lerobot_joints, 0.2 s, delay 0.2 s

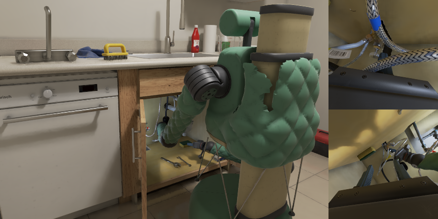R joints -13 12 -14 105 -30 -18 60, 666 -193 96, 96 8 -26, 1 94 33, 58. L joints 38 -5 -33 47 32 -37 -13, 987 -132 71, 56 -47 -68, 56 83 -11, 0. Torso joints 283. Base. Camera -735 932 906, 82 -50 -28, -52 -85 1
{"right_j1.pos": -13.1, "right_j2.pos": 11.7, "right_j3.pos": -13.9, "right_j4.pos": 104.9, "right_j5.pos": -30.4, "right_j6.pos": -18.0, "right_j7.pos": 59.8, "right_grip.pos": 53, "left_j1.pos": 38.2, "left_j2.pos": -4.6, "left_j3.pos": -33.1, "left_j4.pos": 46.8, "left_j5.pos": 32.1, "left_j6.pos": -36.5, "left_j7.pos": -12.9, "left_grip.pos": 0, "t1.pos": 283.4, "forward.pos": 0.0, "left.pos": 0.0, "turn_left.pos": 0.0}

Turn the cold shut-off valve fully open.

{"right_j1.pos": -13.1, "right_j2.pos": 11.7, "right_j3.pos": -13.9, "right_j4.pos": 104.9, "right_j5.pos": -30.4, "right_j6.pos": -18.0, "right_j7.pos": 59.8, "right_grip.pos": 53, "left_j1.pos": 35.3, "left_j2.pos": -2.4, "left_j3.pos": -33.8, "left_j4.pos": 52.6, "left_j5.pos": 32.8, "left_j6.pos": -39.1, "left_j7.pos": -13.7, "left_grip.pos": 0, "t1.pos": 283.3, "forward.pos": 0.0, "left.pos": -0.1, "turn_left.pos": 0.0}
